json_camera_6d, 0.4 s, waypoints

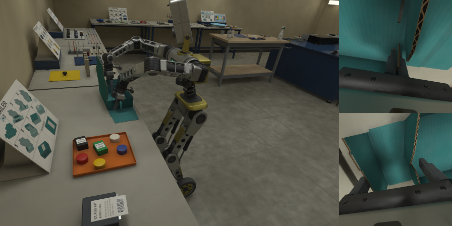R -453 -207 1596, -4 91 41, 45 38 -81, 105. L -358 -33 1375, -36 86 37, 38 50 -78, 2. Base. Camera 708, 9 -86 -50
{"right": {"position": [-0.453, -0.207, 1.596], "rotation": [0.891, -0.157, 0.427, 0.453, 0.379, -0.807], "gripper": 0.105}, "left": {"position": [-0.358, -0.033, 1.375], "rotation": [0.850, 0.137, 0.508, 0.384, 0.499, -0.777], "gripper": 0.002}, "base": [0.000, 0.000, 0.000]}

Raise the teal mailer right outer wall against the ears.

{"right": {"position": [-0.451, -0.170, 1.604], "rotation": [0.890, -0.159, 0.427, 0.452, 0.425, -0.785], "gripper": 0.105}, "left": {"position": [-0.354, -0.021, 1.381], "rotation": [0.861, 0.122, 0.494, 0.378, 0.495, -0.782], "gripper": 0.004}, "base": [0.000, 0.000, 0.000]}
